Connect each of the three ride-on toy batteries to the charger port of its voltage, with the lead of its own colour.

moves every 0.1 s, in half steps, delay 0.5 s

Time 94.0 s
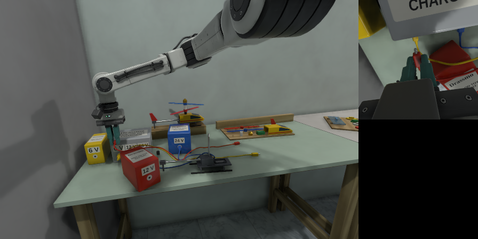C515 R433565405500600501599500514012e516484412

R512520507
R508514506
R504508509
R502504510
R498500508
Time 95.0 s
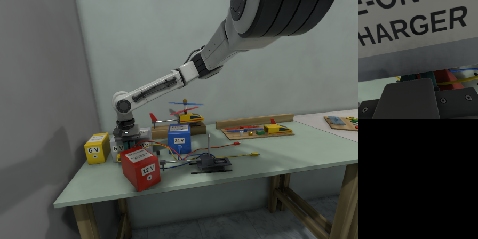C515 R443582411500600501599500514012e524493412

hold
R499500511502500501500
hold
hold
R500500504
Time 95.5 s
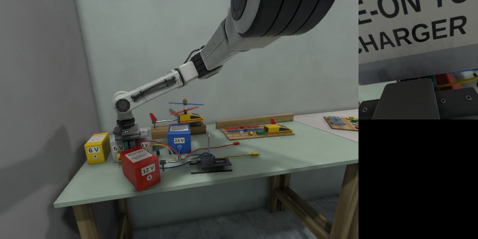C515 R443582412500600500599500514012e524493412

R500500500e499492502
R501498498e499492502
hold
hold
R502498501
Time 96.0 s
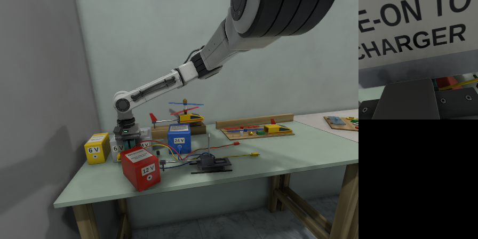C515 R443582413500600499599500513012e524493412

R501498503500500500513
hold
hold
hold
hold
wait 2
